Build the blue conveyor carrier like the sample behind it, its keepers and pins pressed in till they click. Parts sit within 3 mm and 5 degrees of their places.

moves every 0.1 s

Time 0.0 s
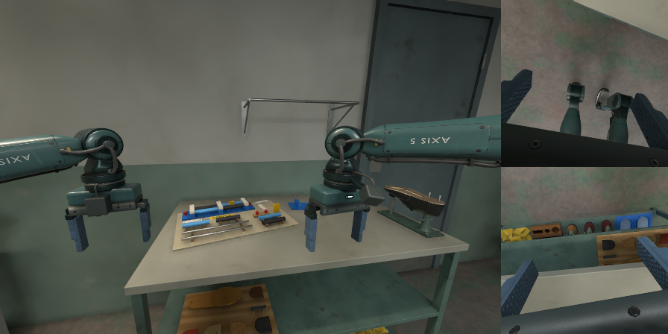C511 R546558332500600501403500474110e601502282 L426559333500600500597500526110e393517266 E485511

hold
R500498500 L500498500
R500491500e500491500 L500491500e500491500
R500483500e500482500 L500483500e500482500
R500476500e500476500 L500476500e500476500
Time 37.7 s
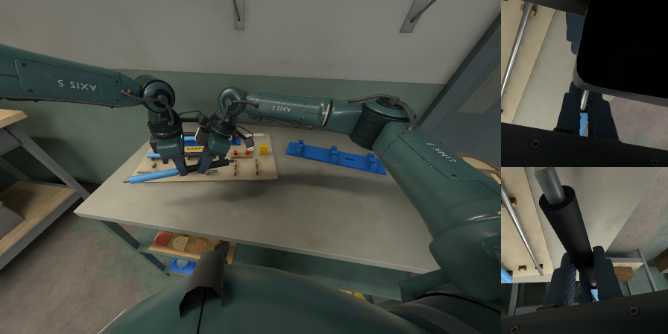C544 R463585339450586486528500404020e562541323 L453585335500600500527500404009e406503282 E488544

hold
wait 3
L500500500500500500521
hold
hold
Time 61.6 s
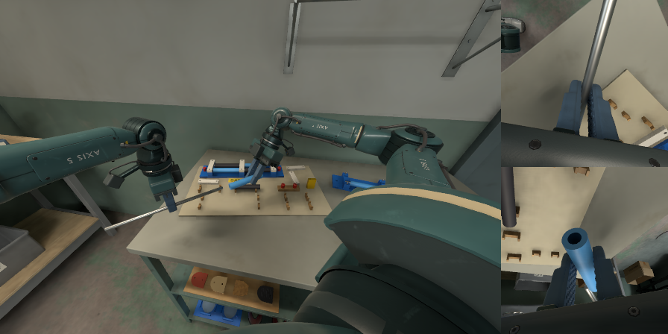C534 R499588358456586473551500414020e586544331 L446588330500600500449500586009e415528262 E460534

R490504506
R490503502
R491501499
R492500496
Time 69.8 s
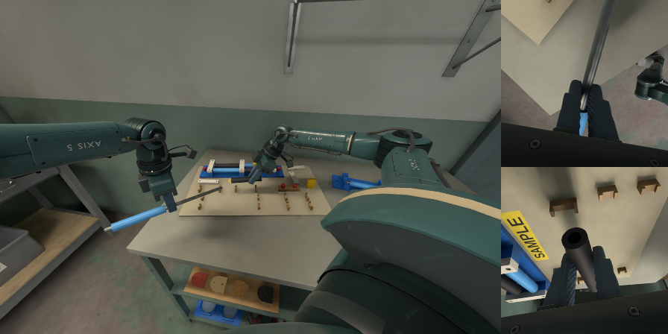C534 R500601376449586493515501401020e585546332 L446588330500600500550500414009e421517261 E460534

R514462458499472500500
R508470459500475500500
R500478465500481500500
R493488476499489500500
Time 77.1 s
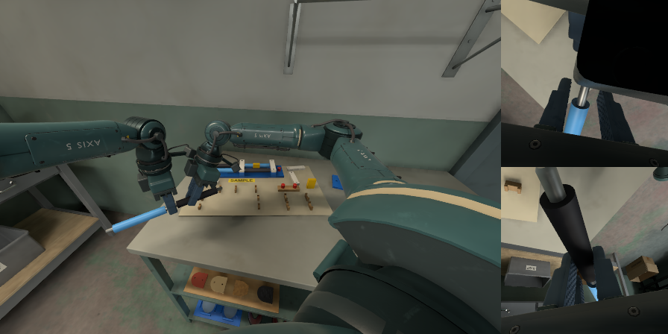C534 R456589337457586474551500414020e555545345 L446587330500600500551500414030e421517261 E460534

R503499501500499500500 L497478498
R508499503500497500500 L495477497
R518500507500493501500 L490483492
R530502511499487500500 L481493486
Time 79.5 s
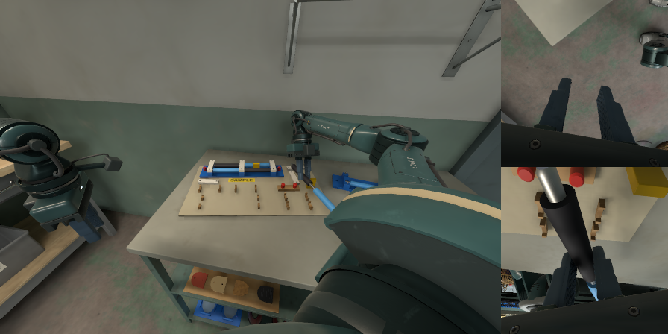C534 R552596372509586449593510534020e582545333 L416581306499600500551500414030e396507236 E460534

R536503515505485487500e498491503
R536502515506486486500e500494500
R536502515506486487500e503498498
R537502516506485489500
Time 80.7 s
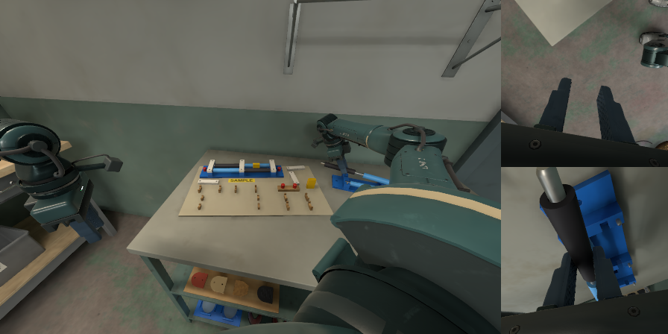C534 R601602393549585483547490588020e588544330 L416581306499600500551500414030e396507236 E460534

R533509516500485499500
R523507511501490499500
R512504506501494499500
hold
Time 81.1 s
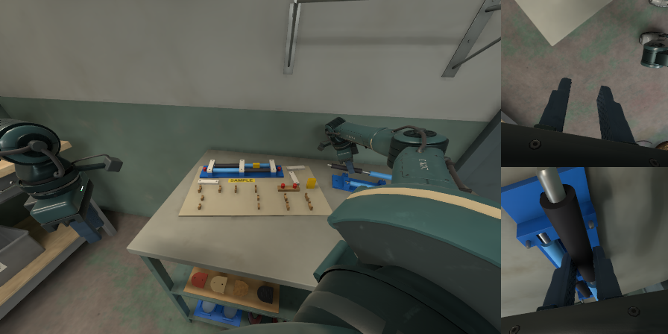C534 R610605397552585490535489593020e589544329 L416581306499600500551500414030e396507236 E460534

R500500501
hold
hold
hold
R502500498
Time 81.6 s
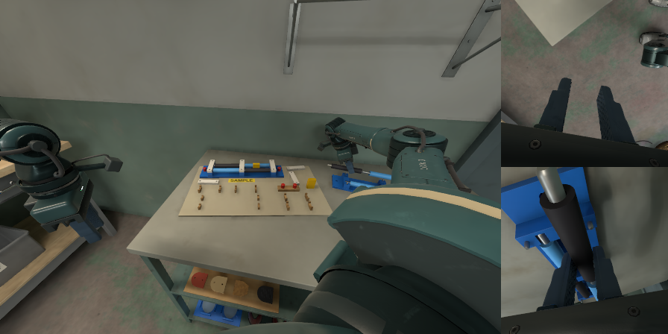C534 R610605397552585490535489593020e589544329 L416581306499600500551500414030e396507236 E460534

R506501497
R514502494
R520504492
R526505489499500499500
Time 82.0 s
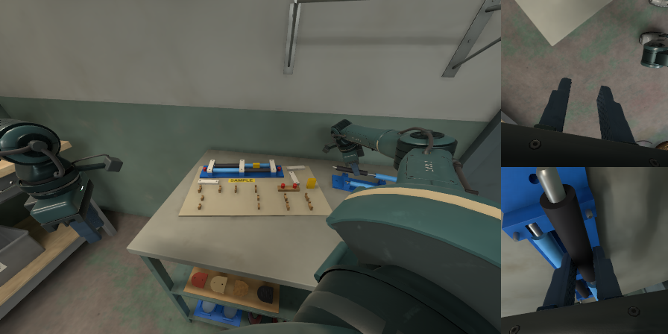C534 R616607394552585490535490593020e591544327 L416581306499600500551500414030e396507236 E460534

R528505489
R528506489500500498500
R524507490500500498500
R517508493
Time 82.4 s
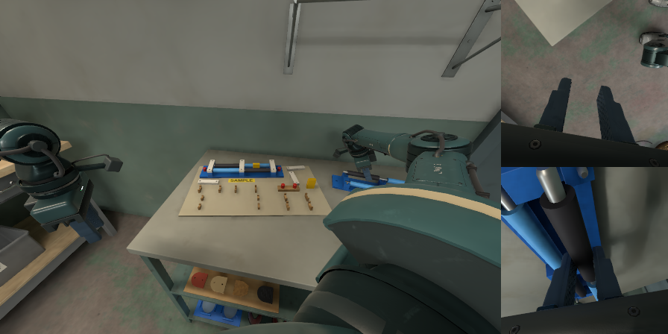C534 R627610390553584490535489593020e595544323 L416581306499600500551500414030e396507236 E460534

R511509495
R505509498
R502509499
R499509500
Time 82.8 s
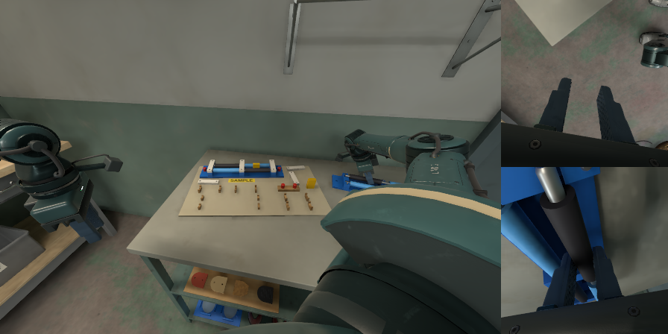C534 R629614389554584489535489593020e595545323 L416581306499600500551500414030e396507236 E460534

R499508500
R499505500
R499503500
hold
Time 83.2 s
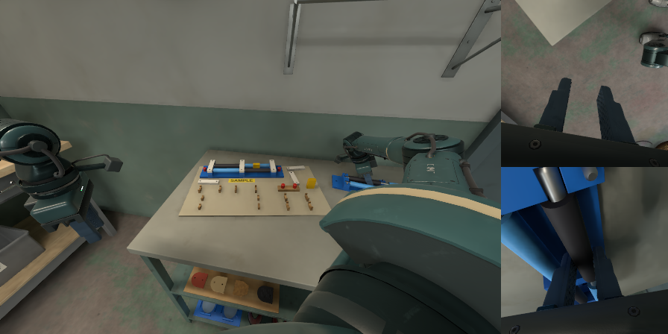C534 R629615390555583490534489593020e594545324 L416581307499600500551500414030e396507237 E460534

hold
R499502500
R499499500
R499495500
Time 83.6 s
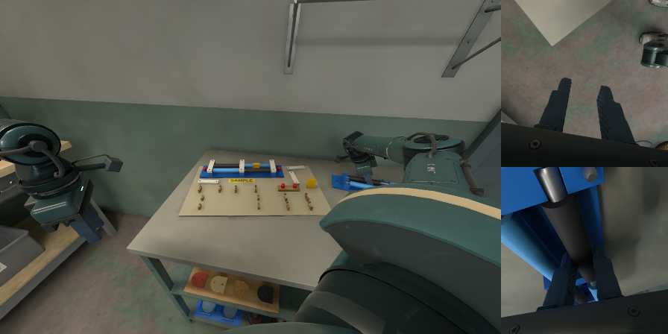C534 R629615389554583489535489593020e594545324 L416581306499600500551500414030e396507236 E460534

R500491500
R500490501
R499492501500500501500
R498495501
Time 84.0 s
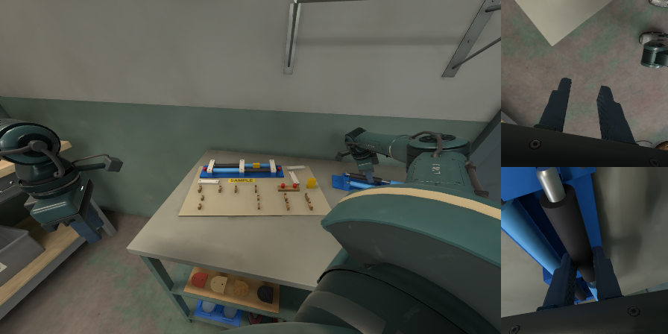C534 R629612390553584489535490593020e595545323 L416581306499600500551500414030e396507236 E460534

R498498501
R498500501501500501500
R499501500501500502500
R500501499501500502500
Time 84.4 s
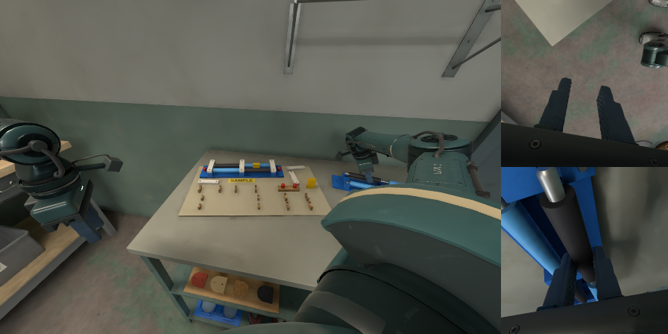C534 R628612390550586490535490593020e595544323 L416581306499600500551500414030e396507236 E460534

R501501499
R501501499
R502501499500500500500
R502501499
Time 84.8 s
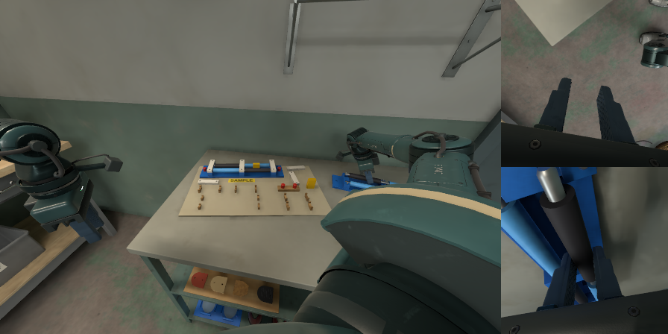C534 R629613390550586491535490593020e596544322 L416581306499600500551500414030e396507236 E460534

R502501499
R501503500499500498500
R500505500
R500506500499500497500
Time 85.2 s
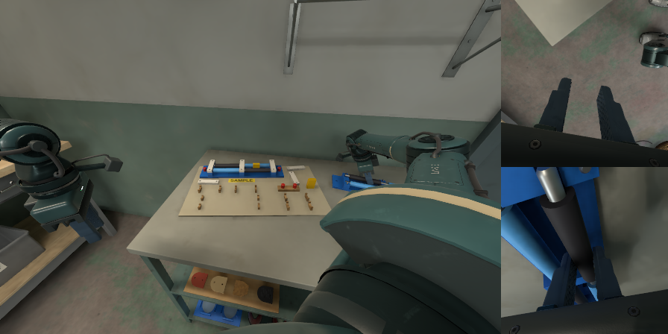C534 R629615389551586490535490593020e595545323 L416581306499600500551500414030e396507236 E460534

R500505500
R500503500499500498500
R500502500
R500500500500500499500
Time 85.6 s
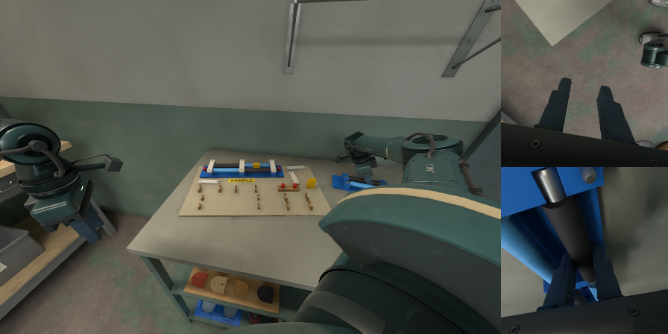C534 R629616390553584489535490593020e594546324 L416581306499600500551500414030e396507236 E460534

hold
R500500500
hold
R500500500500500500510
R500500500500500500507
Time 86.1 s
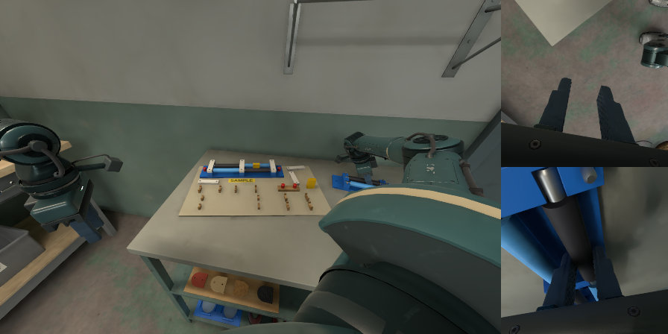C534 R629616390553584490535489593024e594545324 L416581306499600500551500414030e396507236 E460534

hold
hold
R500499500
R500491500
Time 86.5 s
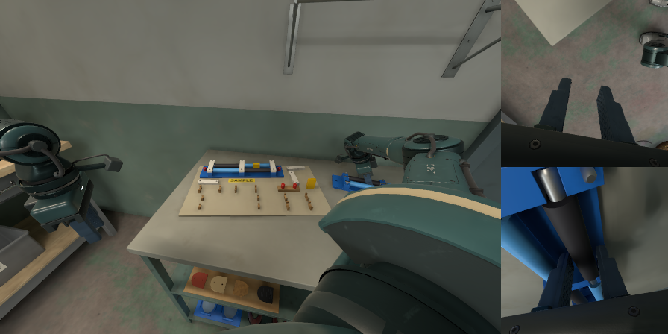C534 R629616390553584490535489593027e594545324 L416581306499600500551500414030e396507236 E460534

R498482500500500500506
R492472499500502501500
R483468499501505502500
R467476497502510505500
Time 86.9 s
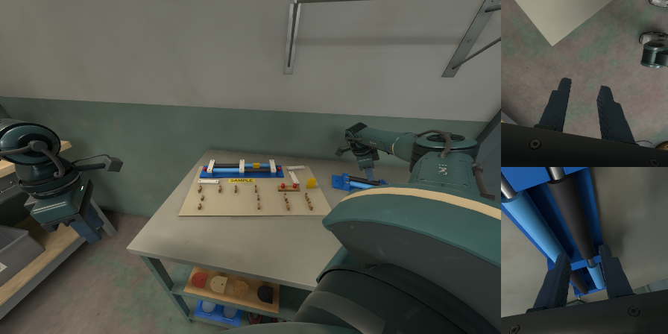C534 R626606389551585489538489592033e596544322 L416581306499600500551500414030e396507236 E460534

R452489495502515508500
R442497495503518509500
R439500495503519509500
R437501495504519510500
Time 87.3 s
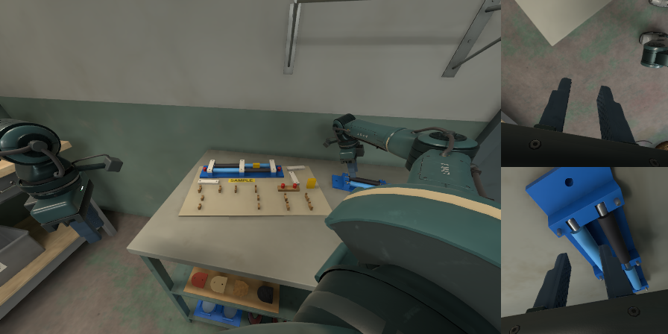C534 R604603387537591483559491580033e595543323 L416581306499600500551500414030e396507236 E460534

R438501495505519510500
R438501495506519509500
R438501496506519508500
R438501496507519508500
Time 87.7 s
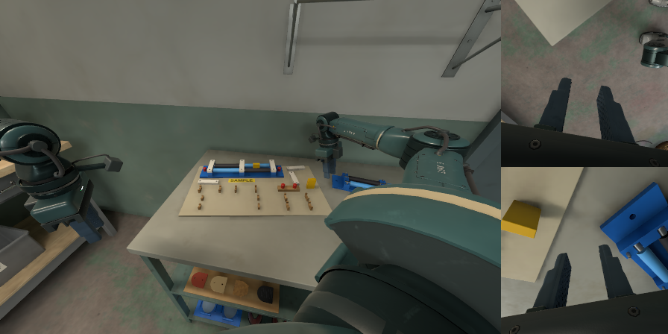C534 R578603386521596483579494561033e593543325 L416581306499600500551500414030e396507236 E460534

R438500497507520508500
R439500497508520507500e494497506 Le500500499
R439500497508519507500
R441499498509519506500
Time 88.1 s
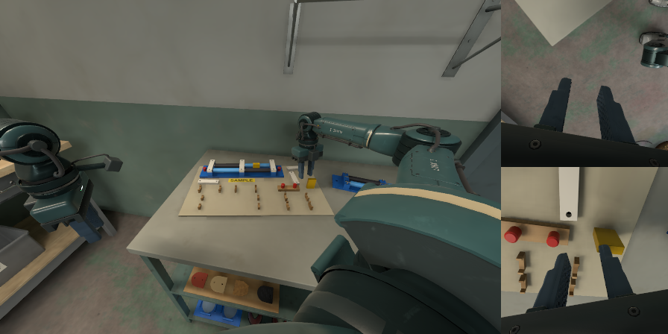C534 R552603385507599490593497536033e590543327 L416581306499600500551500414030e396507236 E460534

R445501498508518505500
R457501499507514504500
R472500499505509503500
R487499500
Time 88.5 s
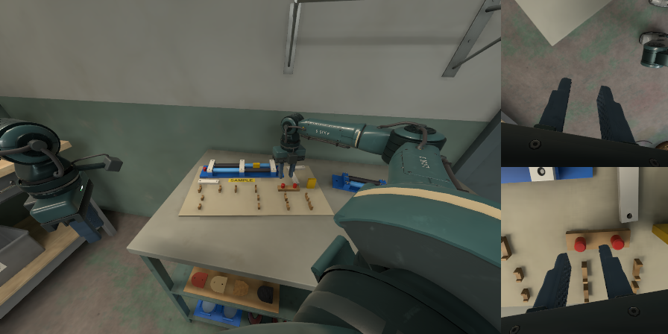C534 R534603384501600500599499517033e587543330 L416581306499600500551500414030e396507236 E460534

R496500500
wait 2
R500500500
hold
R500502499500501500500
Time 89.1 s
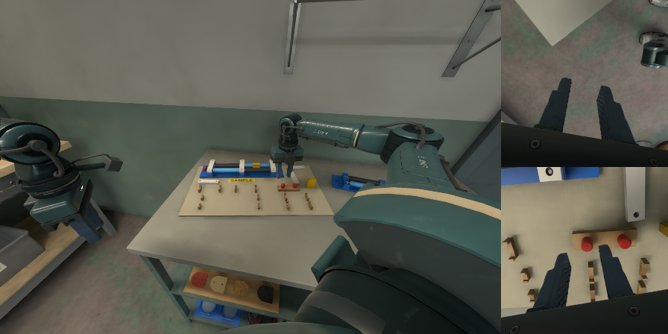C534 R533603384500600500599500516033e586543331 L416581306499600500551500414030e396507236 E460534

R501506499
R502512498
R502519497
R501522497
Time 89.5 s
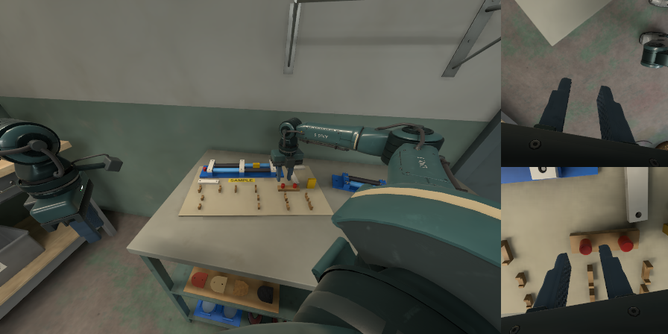C534 R534607383500600500599500515033e587543330 L416581306499600500551500414030e396507236 E460534

R501521497
R500516498
R500511499
R500505500
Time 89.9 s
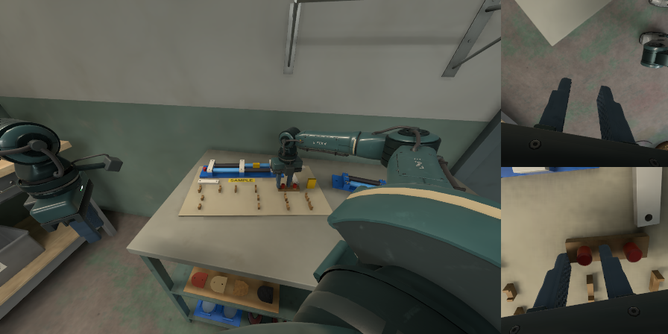C534 R534615383500600500599500515033e586545331 L416581306499600500551500414030e396507236 E460534

hold
hold
R500500500500501500467
hold
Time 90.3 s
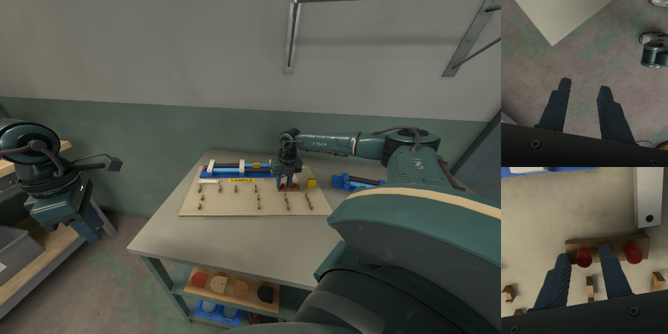C534 R534615383500600500599500515027e586545331 L416581306499600500551500414030e396507236 E460534

hold
hold
hold
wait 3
R500497500
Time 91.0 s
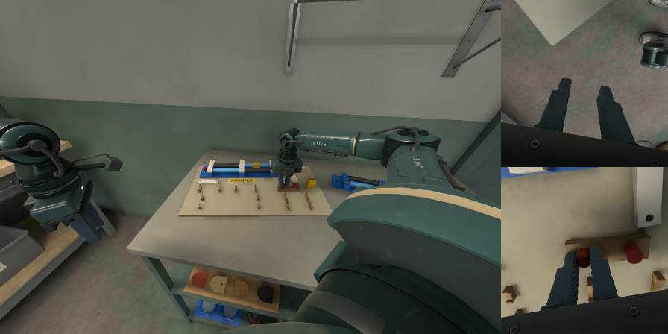C534 R534615383500600500599500514015e586545331 L416581306499600500551500414030e396507236 E460534

R500493500
R501485501500499500500
R503478501500497500500
R511473503500492500500
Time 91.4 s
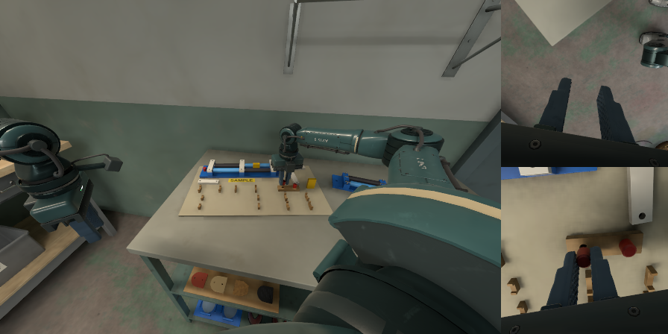C534 R534609383500600500599500516015e587544330 L416581306499600500551500414030e396507236 E460534

R521473504500486500500
R536479508499481500500
R547488510500477500500
R554495512500476500500
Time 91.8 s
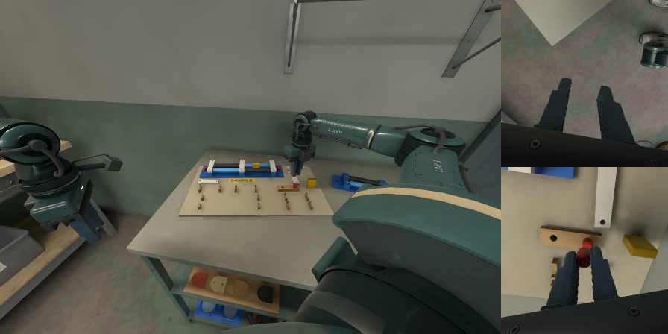C534 R548601386500600500592500540015e593543325 L416581306499600500551500414030e396507236 E460534

R557498512500475500500
R558500513500475499500
R558501513501475499500
R557502513501475500500
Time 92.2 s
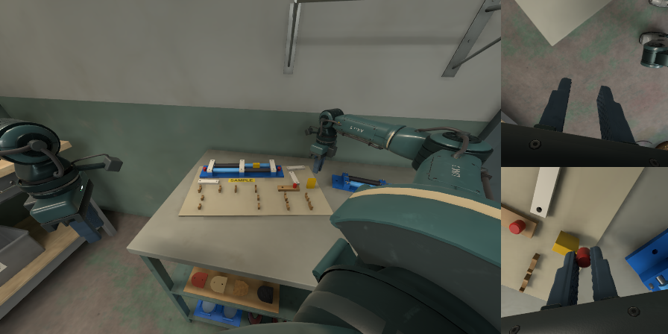C534 R571601391500600500572500569015e598542320 L416581306499600500551500414030e396507236 E460534

R556504512500475500500
R552510511500476499500
R545515510501477499500
R532516507501483499500
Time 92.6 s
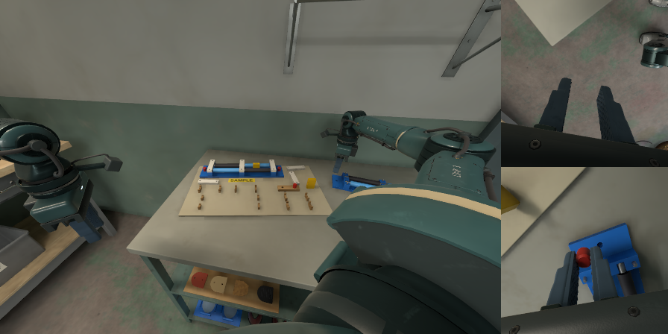C534 R593604395500600500545500589015e598543320 L416581306499600500551500414030e396507236 E460534

R519512505500489500500
R508506503
R503502501500498500500
hold
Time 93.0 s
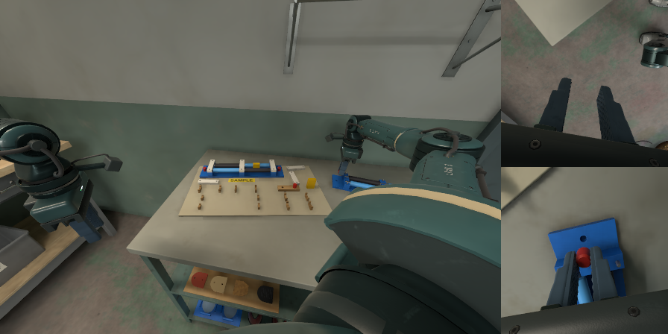C534 R598608396500600500536500593015e596543322 L416581306499600500551500414030e396507236 E460534

hold
R499503500
R499507500
R498512500
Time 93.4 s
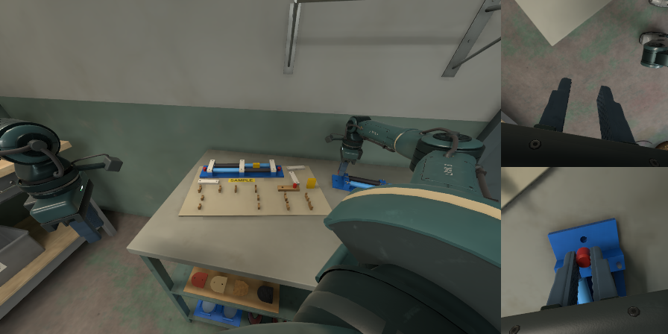C534 R598609396500600500536500593015e596543322 L416581306499600500551500414030e396507236 E460534

R499515500500500499500
R499515500
R499513500
R500512500
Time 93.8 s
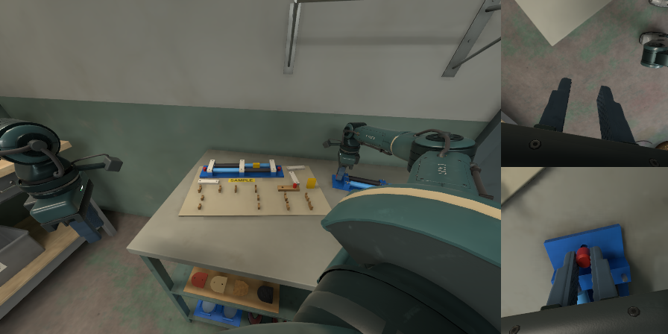C534 R598615396501600500536500593015e595544323 L416581306499600500551500414030e396507236 E460534

R500512500
R500513500
R500516500500500500500
R500517500
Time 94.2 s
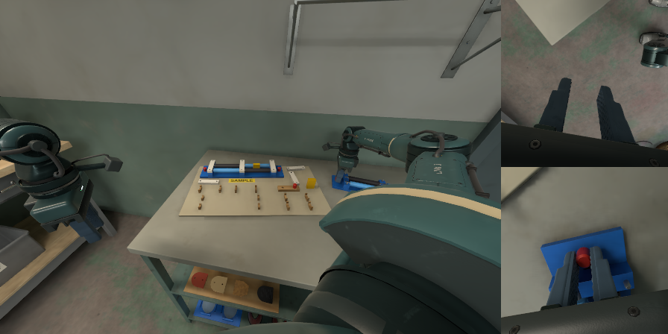C534 R598618397501600501536499593015e595545324 L416581307499600500551500414030e397507237 E460534

R500514500
R500514499
hold
R500511499
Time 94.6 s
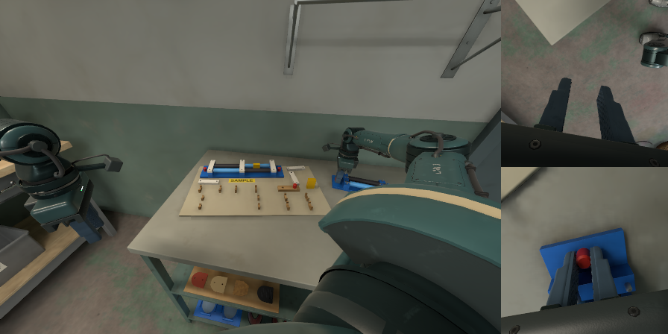C534 R598618397500600501536499593015e595545324 L416581307499600500551500414030e397507237 E460534

R500508500
R500503500
R500499500
R500496500
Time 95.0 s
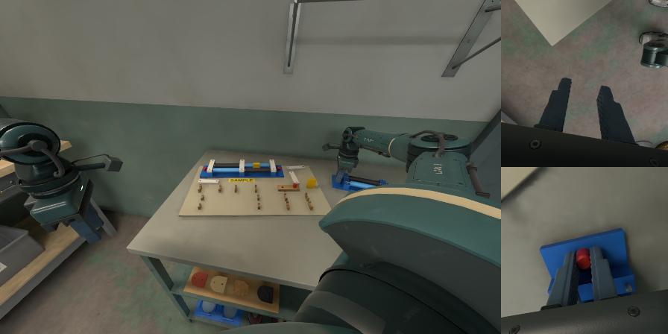C534 R598618396501600500536500593015e595544323 L416581306499600500551500414030e396507236 E460534

R500494500
R500493499
hold
hold
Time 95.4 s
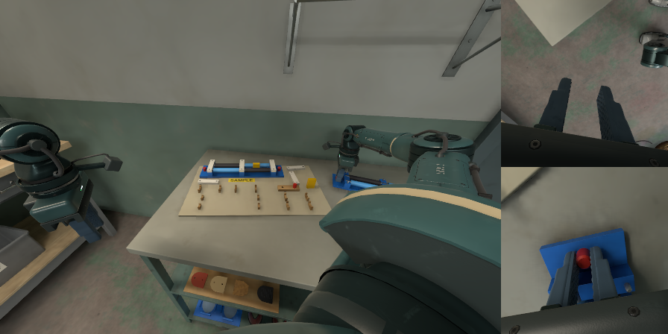C534 R598617396501600500536500593015e595544322 L416581306499600500551500414030e396507236 E460534

hold
R500499500
R500500500
hold
R500500500500500500511
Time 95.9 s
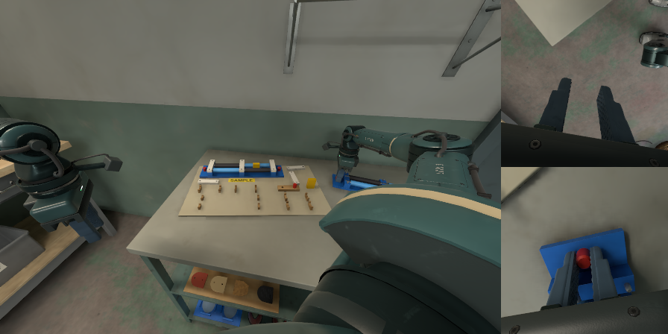C534 R598617396501600500536500593015e595544323 L416581306499600500551500414030e396507236 E460534

hold
hold
hold
R499500500
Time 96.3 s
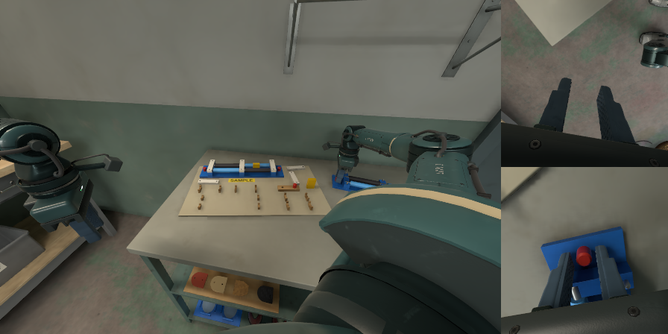C534 R598617396501600500536500593026e595544323 L416581306499600500551500414030e396507236 E460534

R500495500
R499488500500500500540
R496480500500501500540
R489474500500503500540
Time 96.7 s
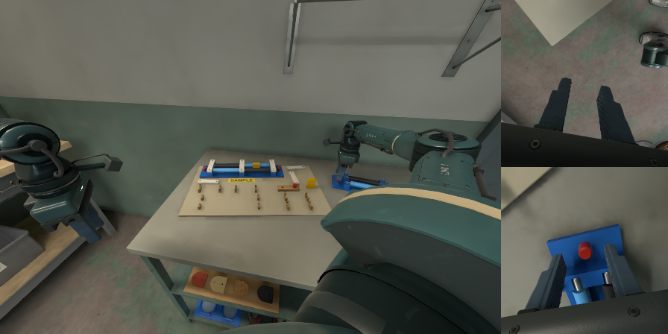C534 R596611396501600500537500593048e596544322 L416581306499600500551500414030e396507236 E460534

R477475500501506501540
R465479499501508502540
R453488499501511502540
R445496500501514502536
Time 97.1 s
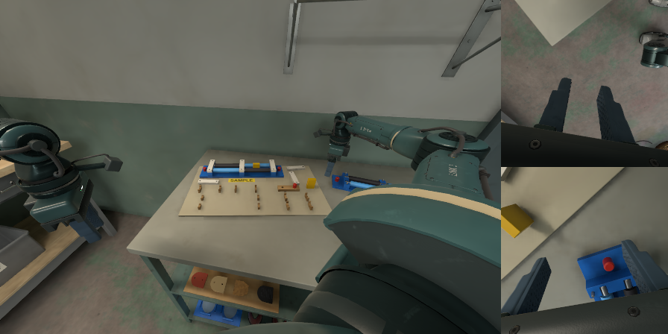C534 R581604396499600502549499587084e597543321 L416581306499600500551500414030e396507236 E460534

R441501499501515503500
R440501499501515503500
R440500499501515503500
R440501500502515503500
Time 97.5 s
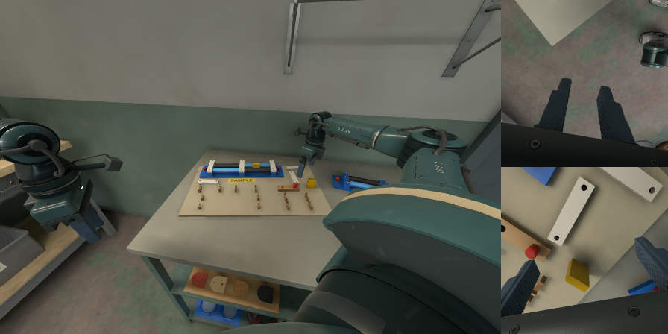C534 R556604396496600504566500575106e593544325 L416581306499600500551500414030e396507236 E460534

R441501499502515503500
R441501499502514502500e479501517
R441500500502514502500e476500519
R440500500502515502500e472500519
